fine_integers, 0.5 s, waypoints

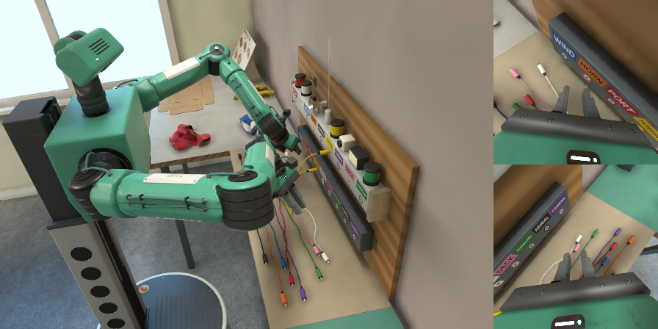R 581 -194 169, 43 -38 -82, -67 -74 0, 21. L 671 206 109, 49 36 -79, 60 -80 1, 26. Base. Camera 375 -1021 913, 7 83 -56, 98 -15 -10
58133,-19365,16887,26218,-10096,8278,2070,67071,20649,10889,-26615,-8971,-9074,2585,0,0,0

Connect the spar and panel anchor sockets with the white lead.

59097,-24633,6391,22601,-15079,7141,2070,66465,28826,7258,-23721,-13650,-7613,2585,6,3,1
